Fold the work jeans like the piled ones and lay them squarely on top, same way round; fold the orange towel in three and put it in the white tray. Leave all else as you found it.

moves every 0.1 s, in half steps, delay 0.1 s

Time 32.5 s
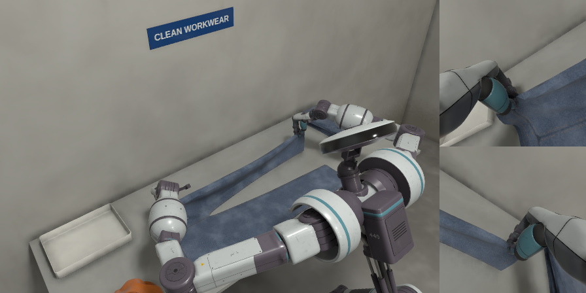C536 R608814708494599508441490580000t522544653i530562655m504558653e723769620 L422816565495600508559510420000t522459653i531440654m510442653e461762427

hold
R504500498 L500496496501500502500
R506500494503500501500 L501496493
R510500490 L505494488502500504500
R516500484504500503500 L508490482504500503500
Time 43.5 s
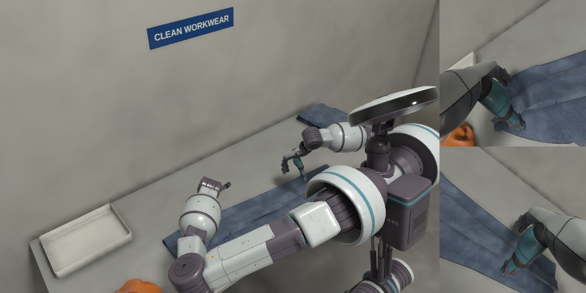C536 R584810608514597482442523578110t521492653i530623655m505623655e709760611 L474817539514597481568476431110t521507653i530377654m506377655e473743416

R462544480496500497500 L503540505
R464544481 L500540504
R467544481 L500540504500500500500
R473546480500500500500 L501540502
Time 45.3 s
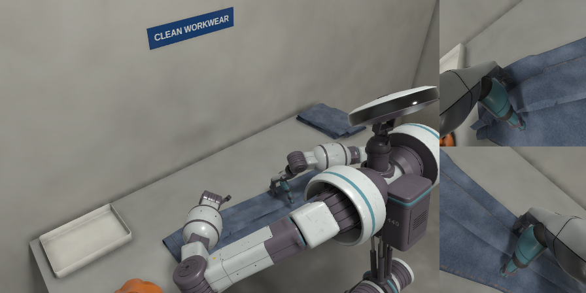C536 R571838599515597479443526578110t521492653i530623655m505623655e693777606 L475838540515597479568475431110t521507653i530377654m506377655e475753421

R500506500 L500506500
R500508500e499496503 L500508500
R500506500 L500506500
R498504501 L500504500
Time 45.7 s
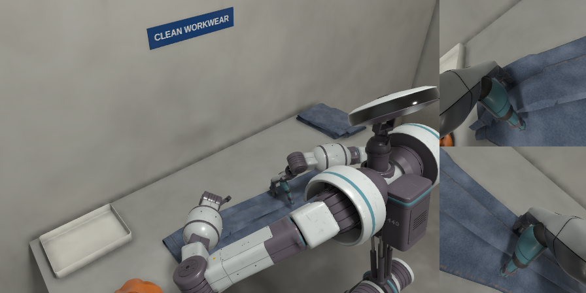C536 R571839599515597480443526578110t521492653i530623655m505623655e693777606 L474839540515597479568475431110t521507653i530377654m506377655e475753421

L500506500
R500504500
R500504500 L500502500
L500502500
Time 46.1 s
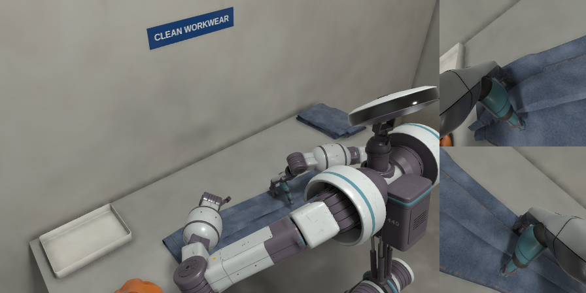C536 R571840599515597479443526578110t521492653i530623655m505623655e693777606 L474840540515597479568475431110t521507653i530377654m506377655e475753421

R500502500 L500504500
R500502500
L500502500
R500502500m501500500 L500502500
R500504500 L500504500
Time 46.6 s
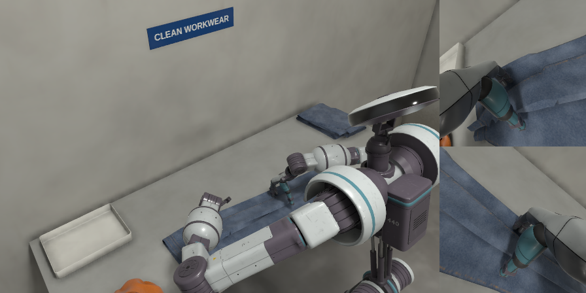C536 R571840599515597480443526578110t521492653i530623655m505623655e693778606 L474840540515597480568475431110t521507653i530377654m506377655e475754421

hold
R500500500 L500500500
Rm500501500 Lm500499500
hold
hold
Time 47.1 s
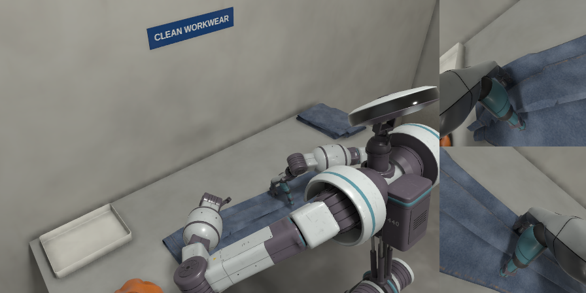C536 R571840599515597480443525578110t521492653i530623655m506623654e693778606 L474840540515597480568475431110t521507653i530377654m506377655e475754421

hold
Ri501500500
hold
R499500498 L502500499
R503498496 L504498495
R506498490 L509498491
R510498485 L515498485
R514500479i499500500 L519500481
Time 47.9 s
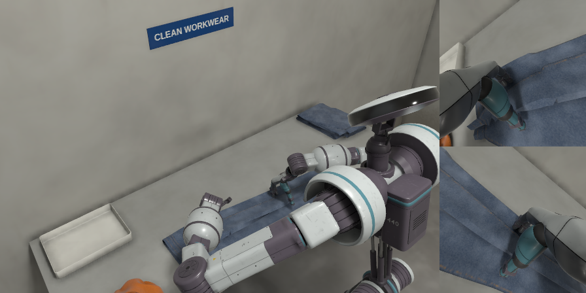C536 R571840598515597480443525578111t521492653i531623655m506624654e693778606 L475840540515597480568475431111t521508653i530377654m506376654e475753420

R517500477m500499500 L522500477
R518500474 L525500475
R516500475 L526500477m500501500
R516500475 L526500477
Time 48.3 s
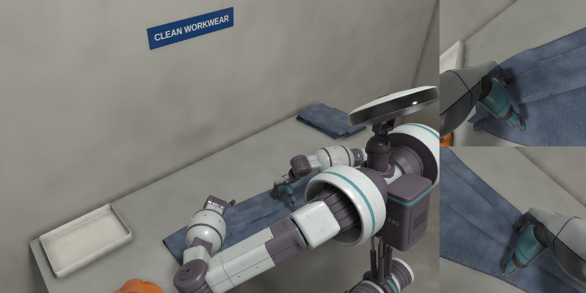C536 R574840593515597480443525578111t521492653i530624654m506624654e696778605 L480840535515597480568475431111t521508653i530377654m506376654e476752416

R518500474m500498500 L524500478
R518502474 L525502475
R517502473 L526502477
R516502475 L524500478
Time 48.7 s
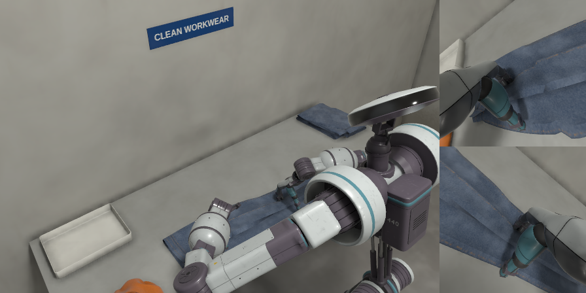C536 R578840588515597480443525578111t521492653i530624654m506624654e699779603 L485840530515597480568475431111t521508653i530376654m506376654e476750412

R514500479 L521500480
R510500485i501499500 L515500485
R508502489e504494503 L511500492m500501500
Re502494504
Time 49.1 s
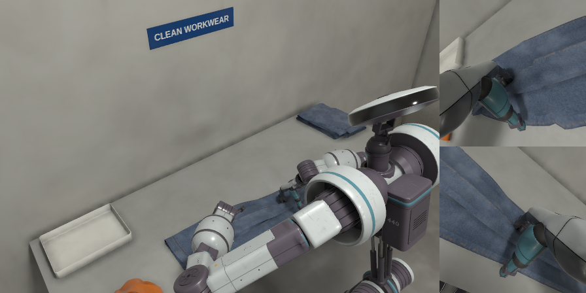C536 R581840584515597480443525578111t521492653i530623654m506624654e701779602 L490840526515597480568475431111t521508653i530377654m506376654e477749409

Rm500498500
Ri500499501
hold
Rm500498501 Lm500501500
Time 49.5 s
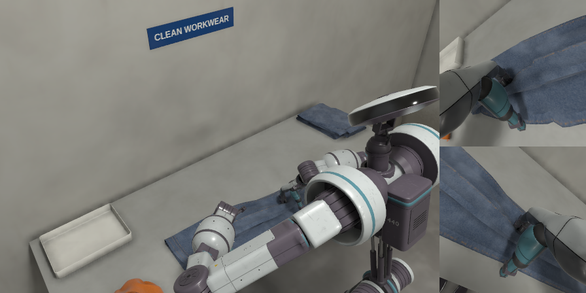C536 R581840583515597480443525578111t521492653i530623654m506624654e701779603 L490840526515597480568475431111t521508653i530377654m506376654e477749409

hold
R499500503 L501500497
R497500504 L504500495
R492500511i499500500 L507498492
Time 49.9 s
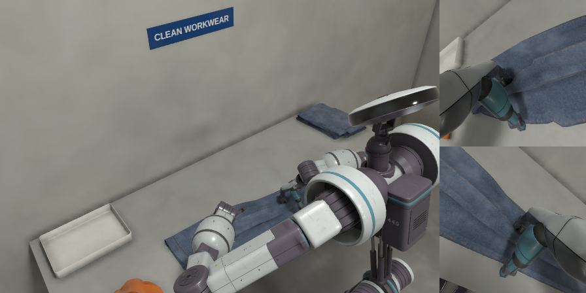C536 R581840584515597480443525578110t521492653i530622655m506623655e700779603 L490840525515597480568475431111t521508653i530376654m506376654e477749409

R489502517 L512498489
R486502524 L516498487m500502501
R484502525i500500499m499500499 L520500487
R482500526 L522500486
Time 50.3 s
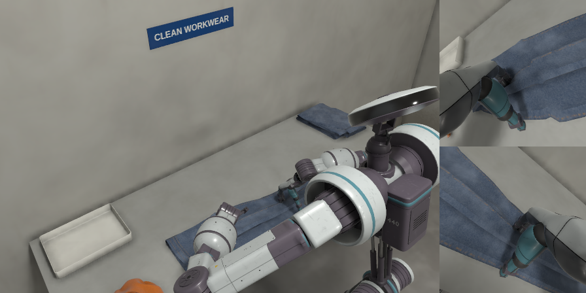C536 R578840588515597479443526578109t521492653i529622655m506621655e698779603 L493839523515597480568475431111t521508653i530376654m506376655e477748407

R482500526i500501499m500501499 L522500486
R482500526m500502500 L523500488m501502500
R482500526 L521500489
R484500525m500502500 L520500487
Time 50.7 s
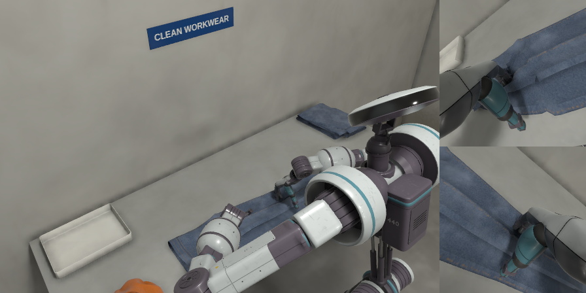C536 R575840593516597479443526578110t521492653i529623654m505622654e696779604 L497839521515597480568475431110t521508653i530376654m506377655e478747406

R486500524i501501500 L518500488
R490500519 L515500490i500501501
R492500511 L511500494
R496500505 L505500497m499501500
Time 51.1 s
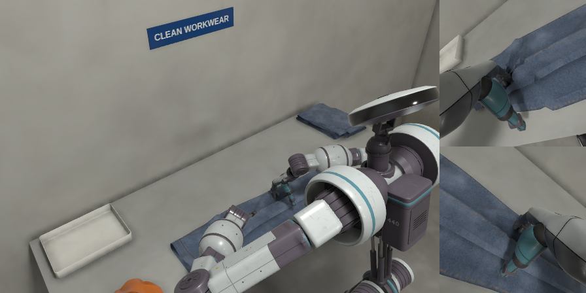C536 R572840597515597479443526578110t521492653i530623654m506623654e694778605 L501839518515597480568475431110t521508653i530376655m506377655e478747404

R498502501 Lm499501499
Li500501500
hold
Li500501499
hold
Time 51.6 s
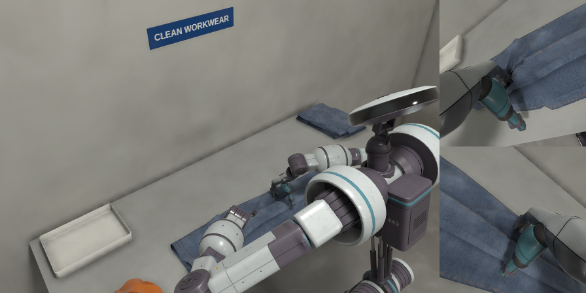C536 R572840597515597479443526578111t521492653i530623654m505623654e694778605 L501839518515597480568475431110t521508653i530377655m506377654e478747404

L498502501m500500501
R500500500m501501500 L498504501
L496504505
Rm501501501 L492504507i500499500
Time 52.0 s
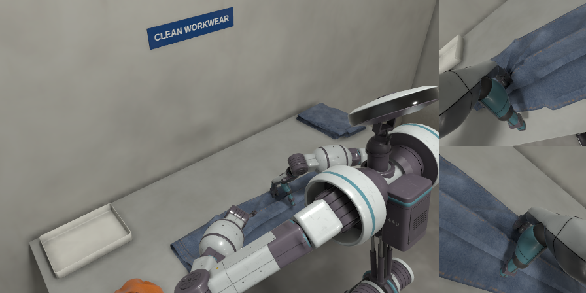C536 R572840597515597480443526578111t521492653i530623654m506623654e694778605 L501839518515597480568475431110t521508653i530378654m506377655e478747405

L485504510
L482504512
L480504513
L480504513
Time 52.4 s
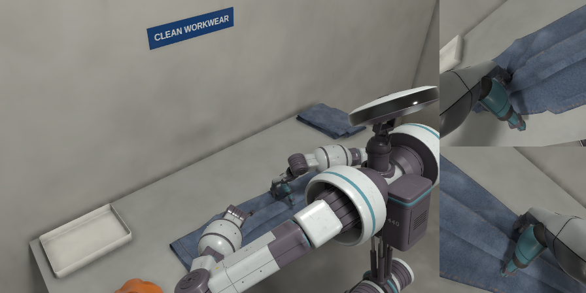C536 R572840597515597480443526578111t521492653i530623654m506624655e694778605 L498840520515597480568475431110t521508653i530377654m506377655e478748406

Rm499500499 L480506513i500499501m501500500
L478504514
L478504514
L478504514
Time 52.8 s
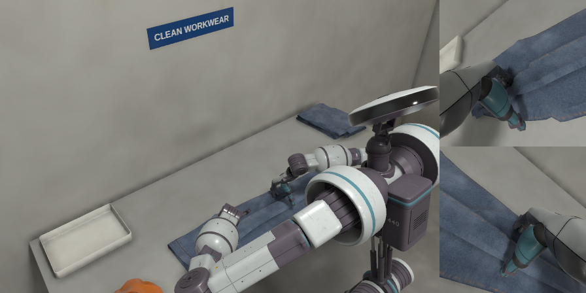C536 R572840597515597480443526578111t521492653i530623654m506623654e694778605 L494840523515597480568475431110t521508653i530377655m506378655e478749407

L478504514i500498499m500498500
L478506514
L480506513m499497499
L483504511i499496498
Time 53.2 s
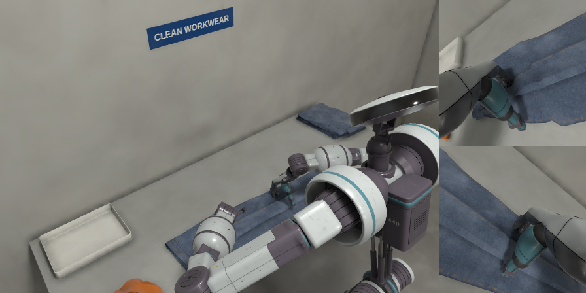C536 R572840597515597480443526578111t521492653i530623654m506623654e694778605 L490841526515597480568475431108t521508653i530380656m506378655e477750410

L487504509i499495498
L489504506
Rm500500501 Li500495499m500498500
hold
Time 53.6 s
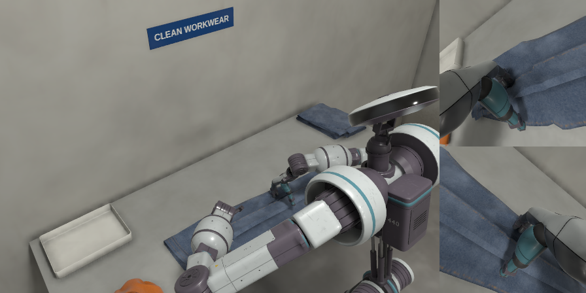C536 R572840597515597480443526578111t521492653i530623654m506623654e694778605 L487841528515597480568475431110t521508653i530377654m506377654e477751410

hold
R500496500t500501500i500498500 L497502499i500499500m500500501
R498492501t500505500i500494500m500497499e499490507 L496500502t501496500i500505500m500505501
R499482503t500508500i500491500m500493499 L496494502t501493500i500509500m500509500
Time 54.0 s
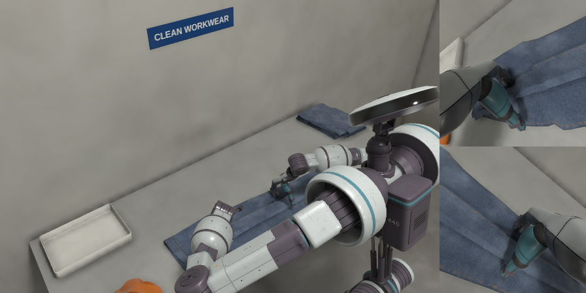C536 R572839597515597480443526578107t521494653i530620654m506623655e694778606 L487841528515597480568475431108t521506654i530378655m506378655e477751411

R497472504t500510500i500490500m500490500 L496488502t500491500i500511500m500511500
R497464504t500510500i500490500m500490500 L497480504t500490500i500511500m500511500
R499462503t500510500i500490500m500489500 L497476506t500490500i500510500m500511500
R504466507t500511500i500490500m500489500 L493474508t500490500i500510500m500511500
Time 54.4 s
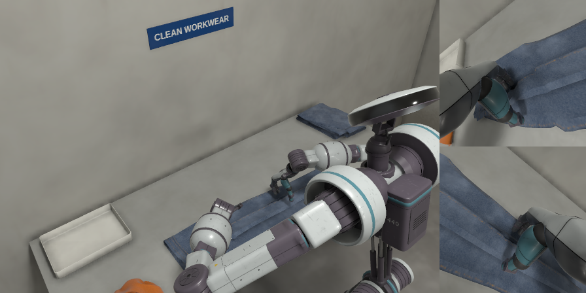C536 R571832598515597480443525578081t521507653i530607654m506610654e693775607 L486837529515597480568475431081t521494654i530392654m506393655e477750411

R511470517500500500500t500511500i500490500m500489500 L491474512t500490500i500510500m500511500
R523470531503500501500t500510500i500489500m500489500 L485474515t500491500i500511500m500510500
R536472542505500504500t500510500i500489500m500490500 L483476514503502501500t500491500i500505500m500505500
R551474552506500506500t500509500i500495500m500494500 L474476512t500492500i500505500m500504500
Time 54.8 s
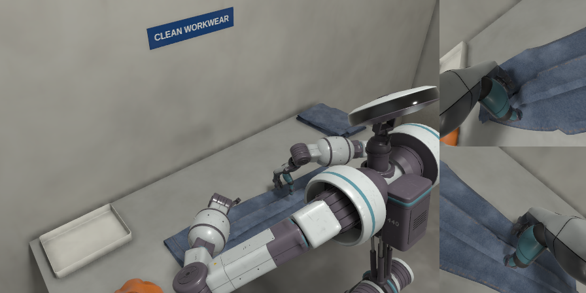C536 R576826604514597481442523578054t521520653i530593654m506596654e699771609 L483832532515597480568475431057t521482654i530404655m506405655e476748412

R563478561506500506500t500502500i500496500m500495500e577452504 L470478507504502503500t500494499i500506499m500504499
R568482566507500505500t500502500m500496500e581446499 L464478508505502504500t500502500i500501500m500501500
R568486566506500503500t500499500i500501500m500499500e580448493 L461482508506504503500t499500500i500499500
R566488562505500504500t501508499i500495500m500498500e577450487 L455480509506504503500t500499500
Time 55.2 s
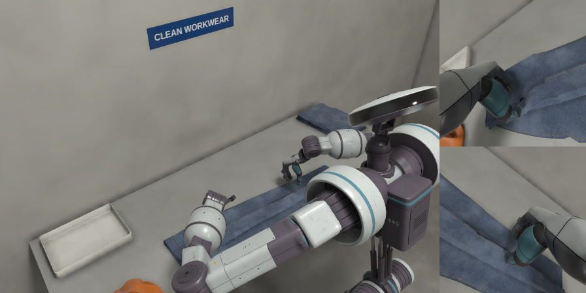C536 R589822617510599486441517579046t521524653i530590654m506590654e715760608 L476827534512598483567479429052t521479653i530407654m506407654e475746411

R564498559505500504500t500501500i500499500m500499500e572454486 L455488504506504503500t500498500
R561502553505500504500t500502500 L455490506507504505500
R556498554505500504500 L454490507507504505500
R555500552505500504500 L458494507507504505500
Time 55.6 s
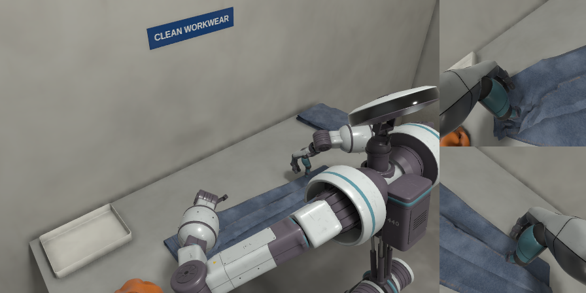C536 R602821629507599490441513580042t522527653i530589654m506590654e729751605 L466825535509599487565484426051t521478653i530406654m506407654e475743409

R555504550505500504500 L459498509506504503500
R556504549505502504500 L462500509506504503500
R557504551505502504500 L462502509506502503500
R557506551505500504500 L462506509507502505500
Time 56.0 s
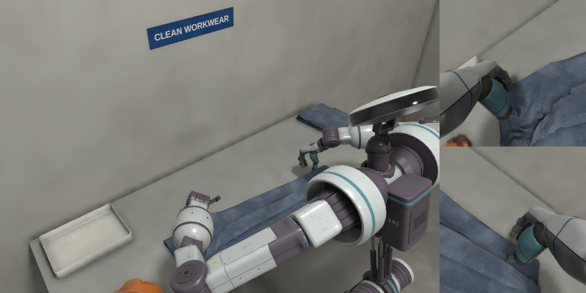C536 R614822640505600493441508580042t522527653i530589654m506590654e739744601 L458824537507599491563489423051t521478653i530406654m506407654e475743409

R557510551505500504500 L462510509505504504500
R557512551505500502500 L462512509505504504500
R556514549504500503500 L462514509506502503500
R554514546504500503500 L465516507506502503500
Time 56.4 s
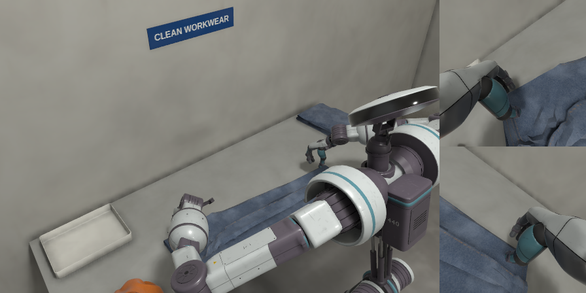C536 R626824650503600496440505580042t522527653i530589654m506589654e746737598 L450827539504600495562494422051t521478653i530406654m506407654e475744410

R550516541504502503500 L467516507505504504500
R544514535504500503500 L472516506505504504500
R538514532504500503500 L476516506
R531512524 L481514503504500503500
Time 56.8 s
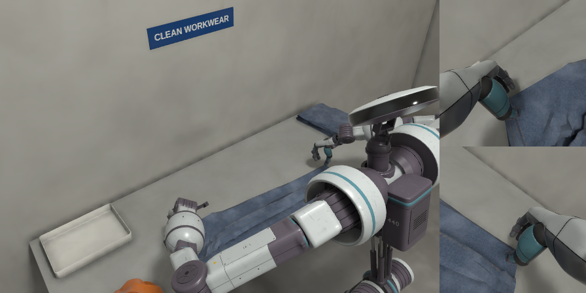C536 R635827658501600499440502580042t522527653i530589654m506589654e750732595 L444830541502600498560497420051t521478653i530406654m506407654e475746411

R524510519501500502500 L486510503e497498504
R514506513501500502500 L489506501501502502500
R508504507 L492502502501502502500
R505502504
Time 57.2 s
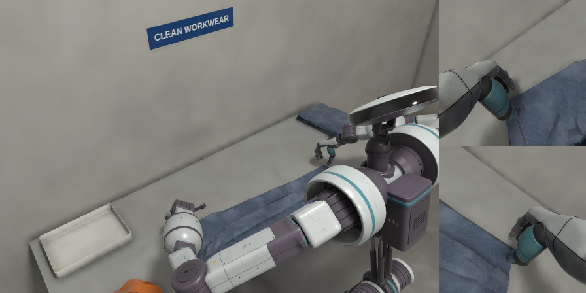C536 R638829661500600499440501580042t522527653i530589654m506589654e751731595 L441831542501600499559499420051t521478653i530406654m506407654e475745412

hold
hold
hold
R500510500 L500508500
R500520500 L500518500
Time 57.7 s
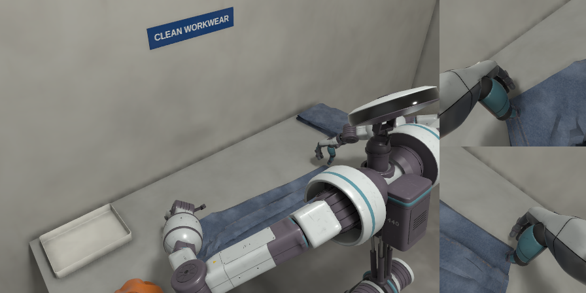C536 R639829661500600499440501580042t522527653i530589654m506589654e751731594 L441832542500600499559499420051t521478653i530406654m506407654e475746412

R500534500e493512504 L500528500
R498540501e489514506 L497532499
R498544501 L497536499
R500544500 L497538499
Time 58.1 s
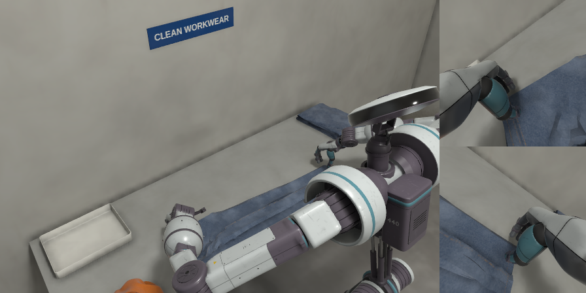C536 R639836661500600499440501580042t522527653i530589654m506589654e750734595 L441838541500600499559499420051t521478653i530406654m506407654e475748412

R501538497 L499532498
R500526500 L499520498
R500512500 L500508500
L500504500
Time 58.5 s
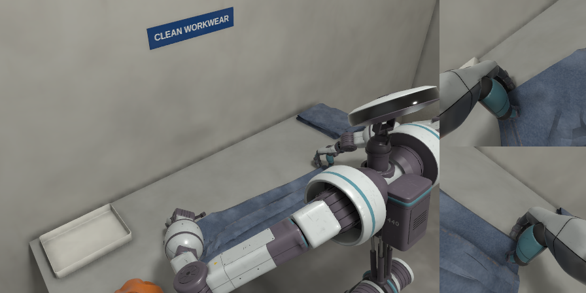C536 R639843661500600499440501580042t522527653i530589654m506589654e748738596 L441843541500600499559499419051t521478653i530406654m506407654e476751414

hold
hold
R500502500 L500502500
R500506500 L500506500
R500508500 L500508500
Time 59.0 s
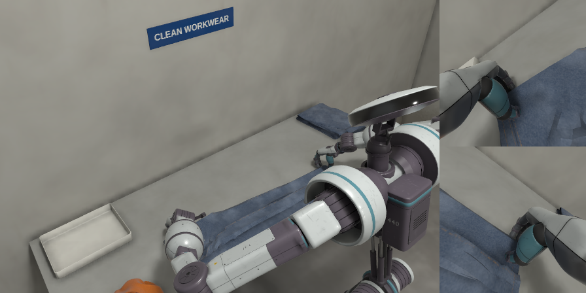C536 R639843661500600499440501580042t522527653i530589654m506589654e748738596 L441844541500600499559499419051t521478653i530406654m506407654e476751414

R500508500 L500508500
R500506500 L500506500
R500508500 L500506500
R500508500 L500506500
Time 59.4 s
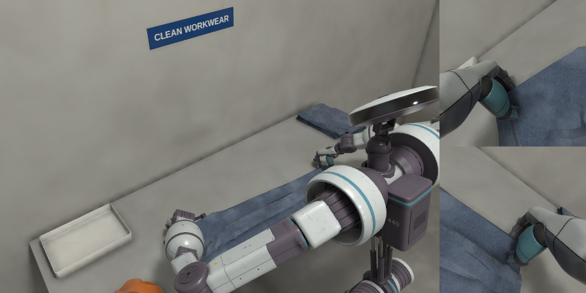C536 R639844661500600499440501580042t522527653i530589654m506589654e748739596 L441845541500600499559499419051t521478653i530406654m506406654e476751414

hold
Rt499499500 L500508500
hold
R501508502 L500506500
Lt501500500
Rt499498501
hold
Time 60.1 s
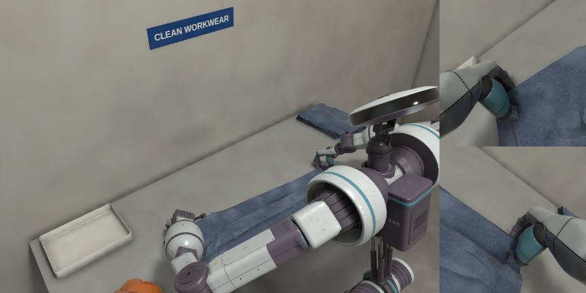C536 R639845661500600499440501580041t522527653i530589654m506589654e748739596 L441845541501600499559498419050t521477653i530406654m506406654e476752414

Lt502500500
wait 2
Rt500503500i500497500m500497500 Lt501497500i500503500m500504500
R500506500t500505500i500496500m500495500 Lt500496500i500504500m500505500
Ri500496500m500495500 Li500504500m500505500
R499508503t500505500i500496500m500495500 L498506501t501496500i500504500m500505500
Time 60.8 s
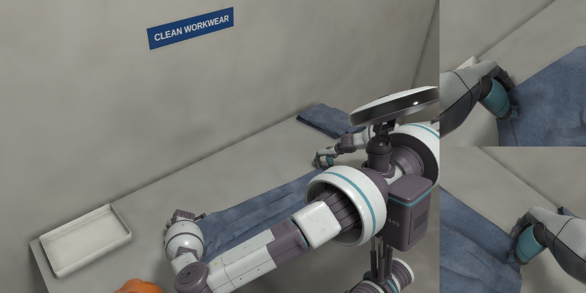C536 R639844661501600499440501580036t521529654i530586654m506585654e748739596 L441845541501600499559498419045t521476653i530410654m506411655e476752414

Rt500506500i500496500m500495500 Lt501496500i500504500m500505500
R499506503t500501499i500496500m500495500 L498508501t501496500i500504500m500505500
Ri500496500m500495500 Lt500495500i500504500m500505500
R499508503i500496500m500495500 Lt501500500i500504500m500506500
